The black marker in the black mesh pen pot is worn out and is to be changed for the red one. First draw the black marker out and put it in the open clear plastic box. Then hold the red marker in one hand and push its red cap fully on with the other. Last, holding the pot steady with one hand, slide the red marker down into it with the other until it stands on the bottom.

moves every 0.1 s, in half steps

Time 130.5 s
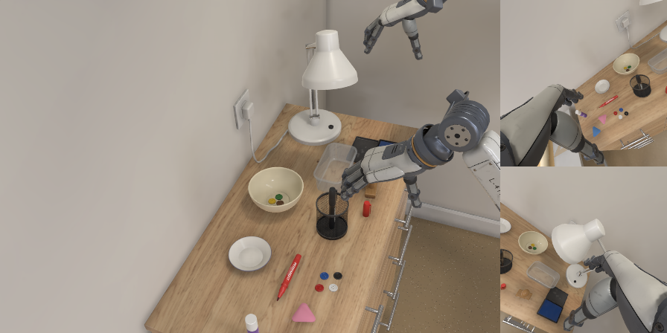C543 R567663515500600499409500542096t515488623i521606624m504606625r487607622l472604602e634638553 L542671409500600500591500458096t515512623i521394624m504394625r487393622l472396602e602666368

hold
R500498500 L500498500
Re501506496 Le502496500
Re502512492 Le505496503
Re500516488 Le507494504
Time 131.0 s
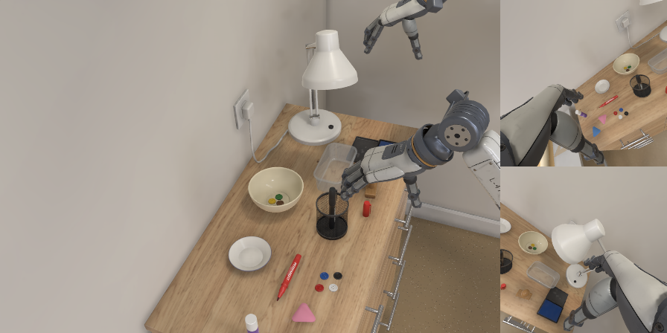C543 R567663515500600499409501542096t515488623i521606624m504606625r487607622l472604602e634639553 L542670409500600501591500458096t515512623i521394624m504394625r487393622l472396602e603666369

Re500518488 L500498502e507494505
Re501522486 Le507496507
Re501522484 L500500502e506500509
Re501520486 L500500502e504500509
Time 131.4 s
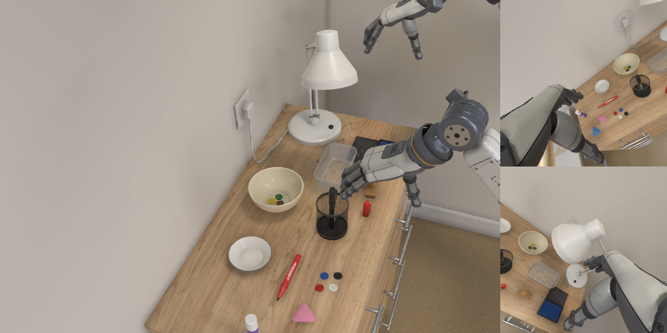C543 R567663516500600499409501542096t515488623i521606624m504606625r487607622l472604602e634643550 L542670409501600500591500458096t515512623i521394624m504394625r487393622l472396602e604665370

R500500500e500516488 Le503502507
R500502500e502510492 L500502500
Re501506496
L500500500
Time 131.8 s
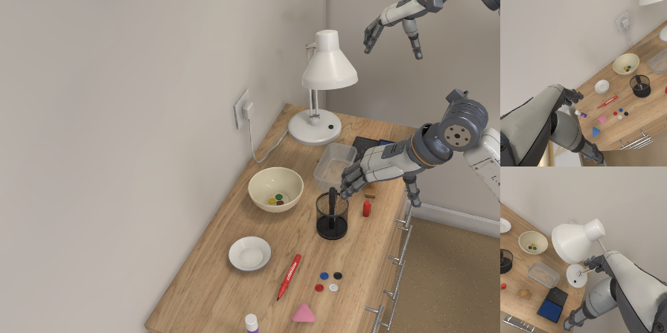C543 R567663515500600499409501542096t515488623i521606624m504606625r487607622l472604602e634646548 L542671409500600501591500458096t515512623i521394624m504394625r487393622l472396602e605666372

hold
hold
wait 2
Rr500499500
R500500500i501500500m501500500r500482501l500495503
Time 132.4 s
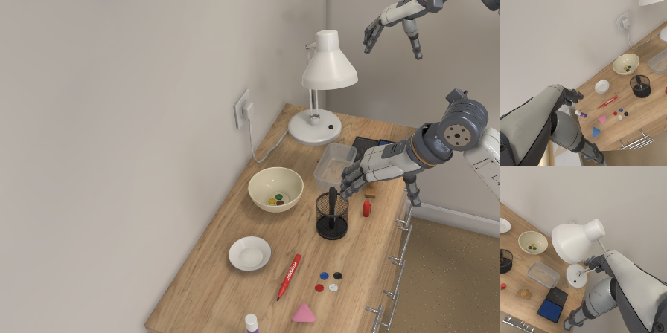C543 R567663515500600499409501542096t515488623i521606624m504606625r487606622l472604602e634646548 L542670409500600501591500458096t515512623i521394624m504394625r487393622l472396602e605666372

Ri502500500r501452490l503467506
Ri502500500m502500500r502439461l507440489
Rr502458450l507444459
Rl502473455
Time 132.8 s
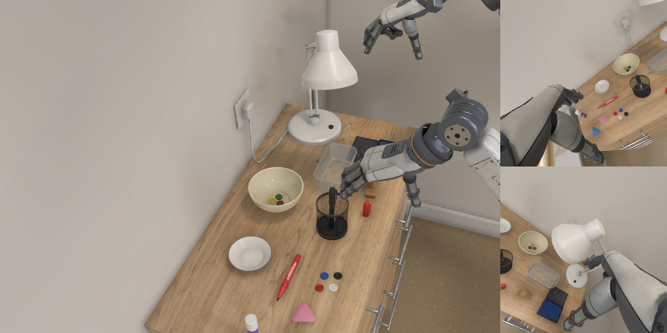C543 R567663515500600499409501542096t515488623i523605624m506606625r489541578l479538578e634646548 L542670409500600501591500458096t515512623i521394624m504394625r487393622l472396602e605666372

Rr501498482l501496474
hold
Rr500500498l501500498
Rr500500498 Lr500501500
Rl500500498 Li501500500m501500500r500518501l500505503
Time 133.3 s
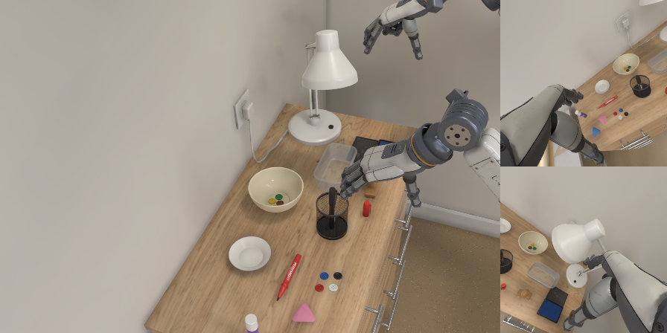C543 R567663515500600499409501542096t515488623i523606624m506606625r490540568l479539562e634646548 L542671409500600501591500458096t515512623i521394624m504394625r487393622l472396602e605666372

Rl500500498 Li502500500r501547490l503533506
Rl500500498 Li502500500m502500500r502562461l507560489
Lr502542450l507556459
Lr501515459l502527455
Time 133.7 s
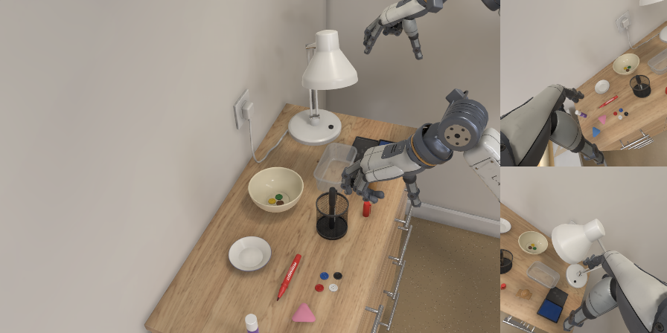C543 R567663515500600499409501542096t515488623i523606624m506606625r490540566l479539560e634646548 L542671409500600501591500458096t515512623i523395624m506394625r489458585l478457590e605666372

Lr501502482l501504471
Ll500499490
R502502498t500504501i500494501m500495500 Lt500496501i500506501m500505500r500500498l501499496
R516508483495504505500t500512501i500485501m500488500 Lt500488501i500515501m500512500
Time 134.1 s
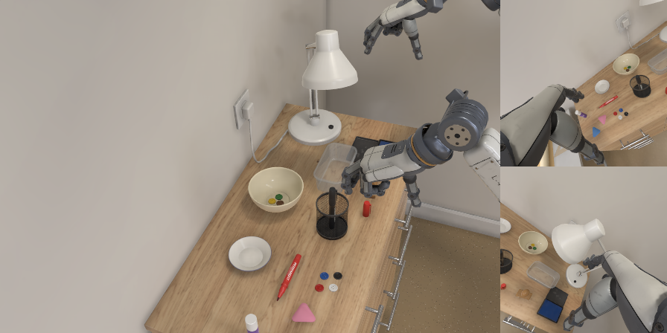C543 R567663515500600499409501542096t515488623i523605624m506606625r490540566l479539560e634646548 L542671409500600501591500458096t515512623i523395624m506394625r490460567l479462561e605666372

R533516466490508510500t500512501i500486501m500488500 Lt500488501i501514501m500512500
R554518454486514518500t500513500i501489500m500488500 Lt500487500i501511500m500512500
R562516453481518523500t500512500i501489500m500488500 Lt500488500i500511500m500512500
R543522458477518524500t500513500i500489500m500488500 Lt500487500i500511500m500512500
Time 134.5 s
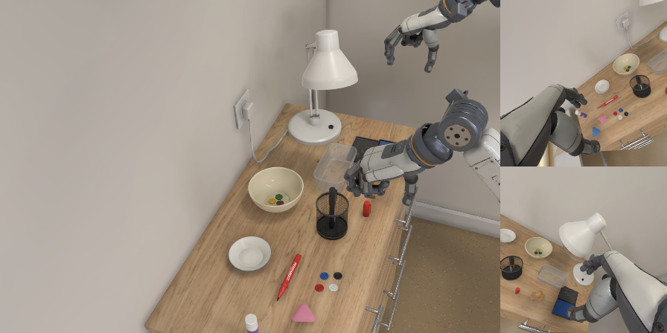C543 R577667506487599490414494551066t515506624i524586626m506588625r490540566l479539560e639646553 L542671409500600501591500458066t515494624i524414626m506412625r490460566l479460559e605666372

R513528466477518524500t500512500i500491500m500488500 Lt500487500i500511500m500512500
R490538469477520524500t500504500i500499500m500498500r500500499 Lt500490500i500505500m500506500
R480542469477520524500t500501500i500497500m500497500 Lt500497500i500504500m500505500
R474548466477520524500t500501500 Lt500498500m500504500
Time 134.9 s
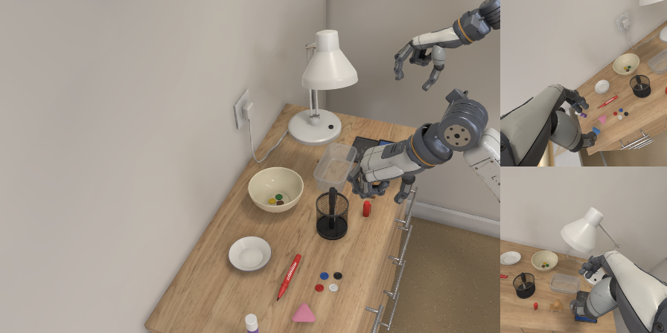C543 R576674499467592478424488564050t515515624i524579626m506580625r490540566l479539560e639648555 L542671409500600501591500458044t515482624i524424626m506423625r490460566l479460559e605666372

R466554465477520524500t500508499i499494499m500494499r500501498l500501498 Lt500498499i500504499m500503499r500500499
R459562461475520524500t500502500i500498500m500499500r500501500l500501500 Lt500499500i500501500m500501500
R451568458475520524500i500501500m500499500r500500501
R445570456477520524500 Li500499500
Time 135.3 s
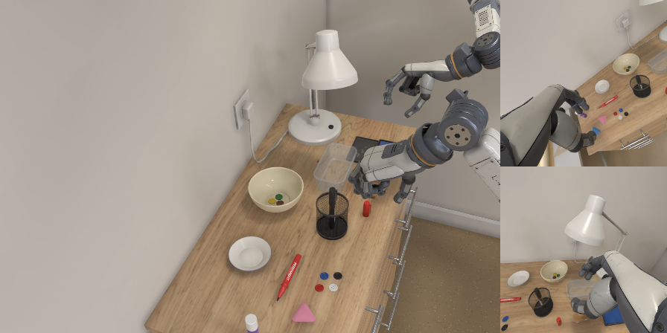C543 R566687490447579469437488576043t515518624i524575625m506576625r490540566l478540560e629652550 L542670409500600501591500458040t515481624i524426626m506425625r490460566l479460559e605666372

R441574458476520526500t500499500
R437576457476520526500
R435578458477520524500
R435578458479520524500
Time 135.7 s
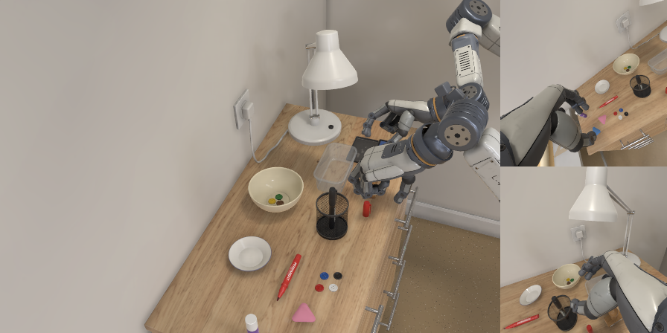C543 R552703481430563466451491586044t515517624i524576625m506576625r490540566l478540560e615662538 L542670409500600500591500458041t515481624i524426625m506425625r490460566l479460559e605666372

R436574461479520524500e445584438
R442568466477520524500e455606450
R448564473479520524500e468612455
R455556481484514517500e481596462
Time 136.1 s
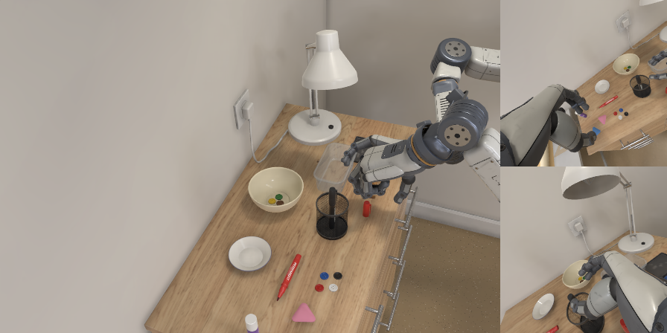C543 R539717473415543469465498593044t515517624i524576625m506576625r490540566l478540560e605683526 L542671409500600500591500458041t515481624i524426625m506425625r490460566l479460559e605666371

R464544487492508509500e493570476 Le500500500
R480524496e498536489
R494508499
hold
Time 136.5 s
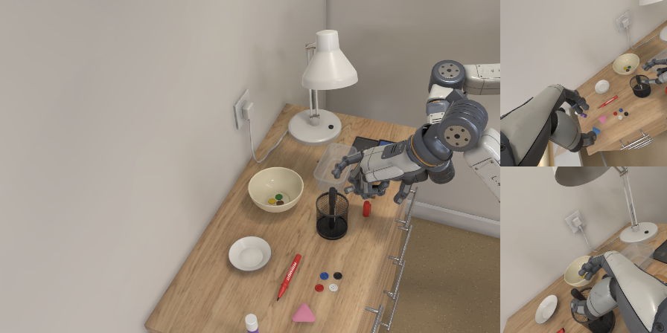C543 R534723471413539470468500595044t515517624i524576625m506576625r490540566l478540560e604692523 L542671409500600501591500458041t515481624i524426625m506425625r490460566l479460559e605666372

hold
R493512496t500505500i500495500m500495500e501518496
R487524491502500498500
R484530491t500505500i500495500m500495500
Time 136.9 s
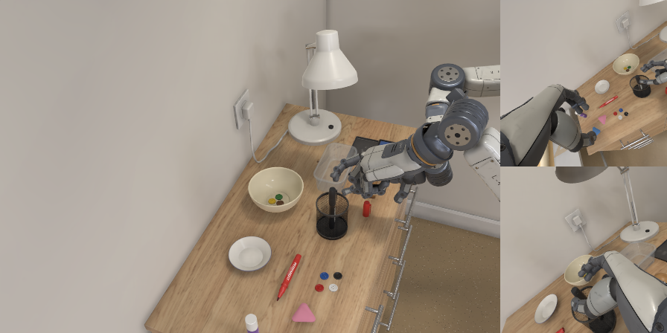C543 R533724471413539471468500595039t515519624i524574625m506573625r490540566l478540560e604695521 L542670409500600501591500458041t515481624i524426625m506425625r490460566l479460559e605666371

R481528492t500501500i500499500m501500500
R483522495t500504499i500497499m500498499r500500499l500500499
R489516496t500502500i500498500m500499500r500501500l500499500
R495508497t500505499i500497499m500497499r500500499l501500499
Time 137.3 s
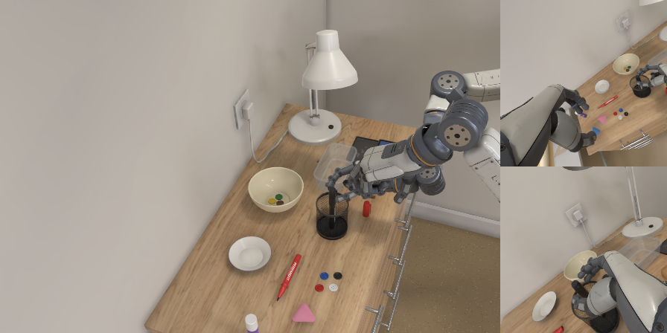C543 R529730469413540471468499595030t515524624i524569625m506570625r490540566l478539559e604698518 L542671409500600501591500458041t515481624i524426625m506425625r490460566l479460559e605666371

Rt501510498i499495499m500495499r500500497l501500497
R500500500t500502500i500499500m500499500r499500500l501500500
Rt500505499i500498500m500498500r500500499l500500499
Rt499500501i501498501m500496501r500500502l500500502
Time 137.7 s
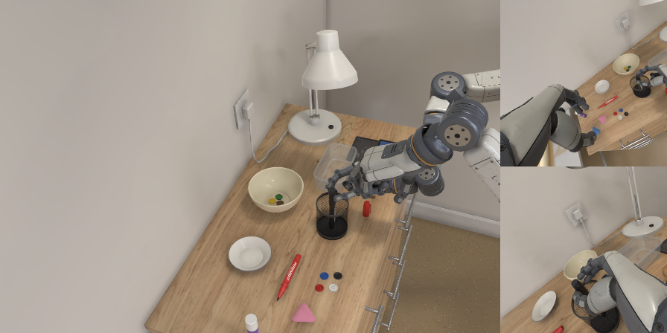C543 R529731469413540471468499595020t516531623i523566625m506567624r490540564l479539558e604698518 L542671409500600501591500458041t515481624i524426625m506425625r490460566l479460559e605666371

Ri500492501m500492501
Rt499500502i500497501m500496501
Rt500502501i500496500m500496500
Rt500504500
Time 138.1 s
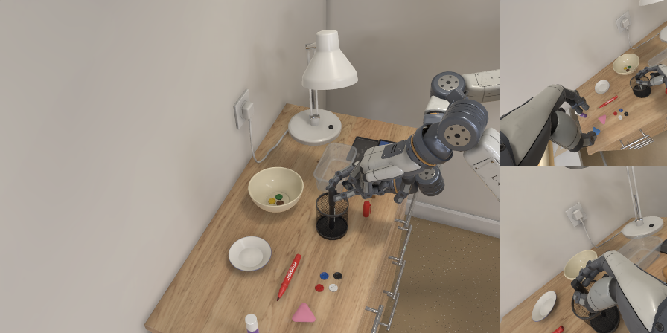C543 R529730469413540471468499595015t515531625i524561626m506561625r490540566l479539560e604698518 L542671409500600501591500458041t515481624i524426625m506425625r490460566l479460559e605666371

Rt500504499i500496499m500498499
Rt501510497i499494498m500495498r500500498l500500498
Rt501516495i498491497m499493497r500500497
Rt502516494i498491497m499493497r500500497l501500497
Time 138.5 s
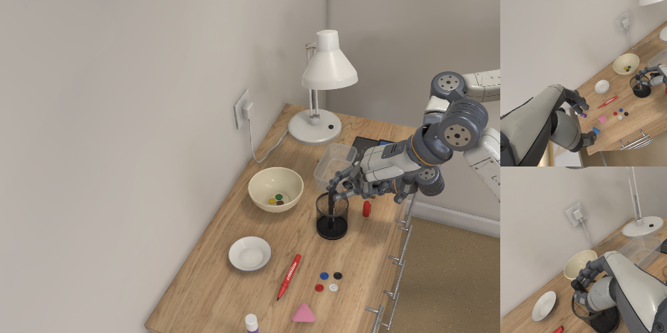C543 R529730469413540471468499595011t515533624i524560625m506558625r490540564l479539558e604698518 L542671409500600501591500458041t515481624i524426625m506425625r490460566l479460559e605666371

Rt502516495i498490497m500493497r500500497
Rt502516495m500493497r500500497l501501497
Rt502515495r500500497
Rr500500497l500500498
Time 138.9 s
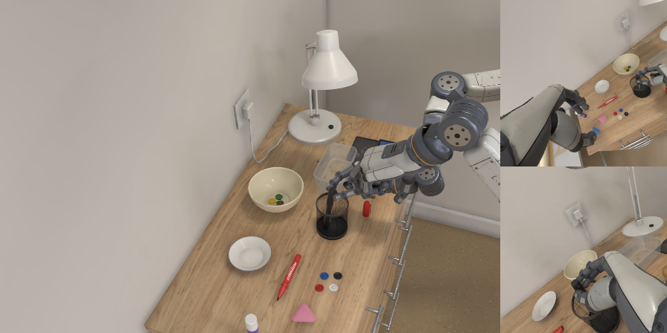C543 R529730469413540471468499595010t514534624i523560626m506558625r490540560l479540555e604698518 L542671409500600501591500458041t515481624i524426625m506425625r490460566l479460559e605666371

R500494500i499490496r500501497l500500498 L498506502
R500466498 L482530509
R498434498r500501498l500501498e498472508 L466556516
R498410498e498462508 L453576521
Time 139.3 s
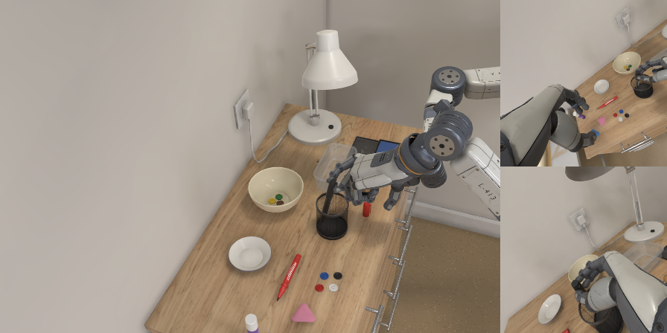C543 R529721469413540471468499595009t514534624i524559625m506558625r490541557l479541552e604694519 L537679411501600500591500458041t515481624i524426625m506425625r490460566l479460559e603668371

R498398500e499442504 L446588526
R498398498505498497500t504515495r499501499l500501499e502430500 L443592529500502500500
R500412500510496492500e505444505 L443592531
R505442505515494485500e507456507 L441592531
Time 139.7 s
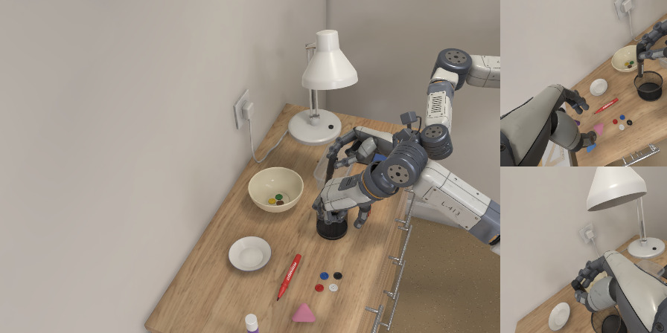C543 R529701469416545471466496594009t514534624i524559625m506558625r490542556l478542551e604682520 L525698418501600500590499457041t515481624i524426625m506425625r490460566l479460559e599671372

R510474512521492478500e505466507 L441590531
R513496515525492474500 L441592531
R515508519527494475500 L441590531
R514518523527494477500 L443592531502502502500
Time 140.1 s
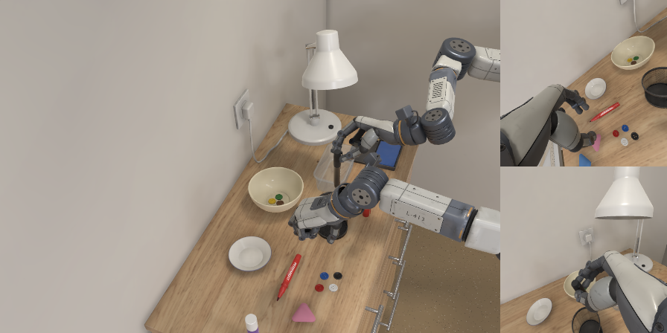C543 R533701472427565477459486590009t514534624i524559625m506558625r490542556l478542551e605676521 L512718424501600499590499457041t515481624i524426625m506425625r490460566l479460559e592668378

R511522527529494477500 L442594533
R511526529529492477500 L443594531502500500500
R509526528527490477500 L445592530
R506528530527490475500e503502515 L452596527502500502500
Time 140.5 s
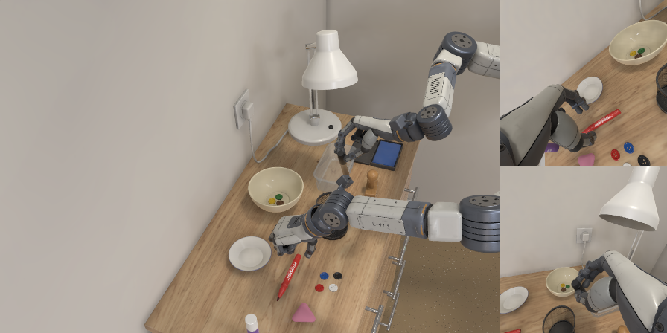C543 R535708479441580488450476583009t514534624i524559625m506558625r490542556l478542551e606674524 L501738430501600499590498457041t515481624i524426625m506425625r490460566l479460559e580670390

R504528533525488474500e501508516 L460594525e455534552
R501528535525486474500 L475580515e467524544
R497526534523486476500 L488558508502500502500e480516529
R495522534521486476500 L496530501
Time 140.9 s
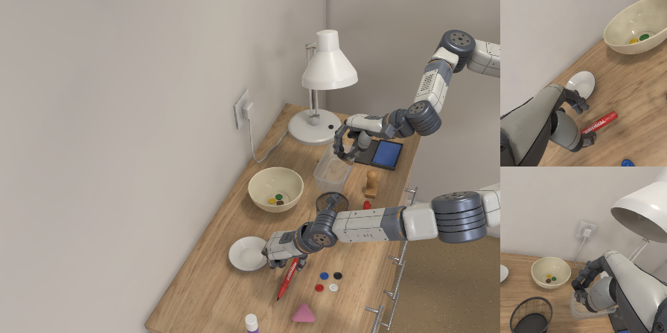C543 R536713486456590497438472574009t514534624i524559625m506558625r490542556l478542551e607674528 L496752432500600500590499457041t515481624i524426625m506425625r490460566l479460559e573676399

R491522533520484473500
R489520536518484473500e502508513 L500500500
R484520540516484471500e500520512
R473526554510484469500t505515495i498489496r500501499e502524519
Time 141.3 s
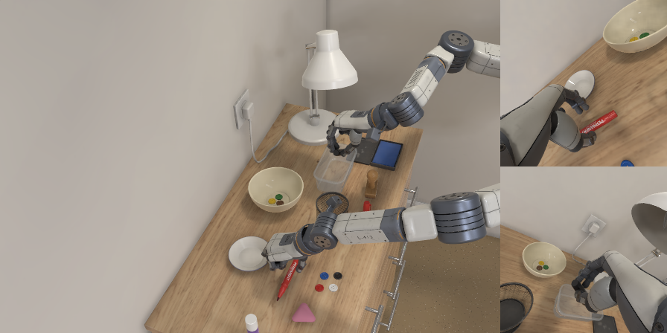C543 R534719495479598506423479561009t514534624i524559625m506558625r490542556l478542551e607676530 L496753432500600500590500457041t515481624i524426625m506425625r490460566l479460559e573677399

R464534568502484472500e500524520
R469540555498490479500
R482538527500494490500
R495524507
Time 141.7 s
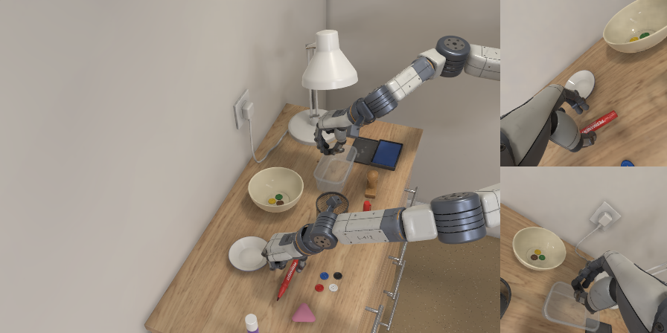C543 R529727505492600505417490555009t516534624i525559625m506557624r490543556l478542551e607681533 L496753432500600500590500457041t515481624i524426625m506425625r490460566l479460559e573677399

R498508502
R500502500
hold
hold
hold
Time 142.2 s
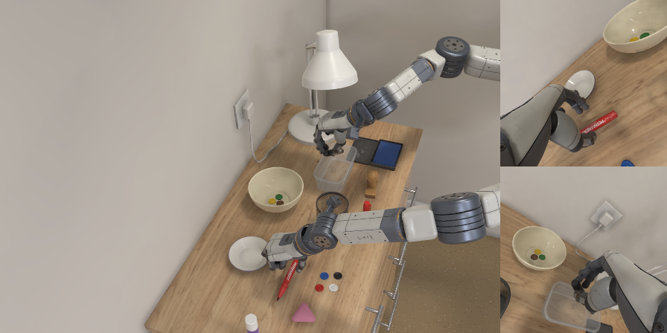C543 R529727505491599505417490555009t516534624i525559625m506557624r490543556l478542551e607682533 L496753432500600500590500457041t515481624i524426625m506425625r490460566l479460559e573677399

R501504496514498493500
R502508490527498487500e487502451
R503516484529498485500e485516442
R504526489527498487500e488522449
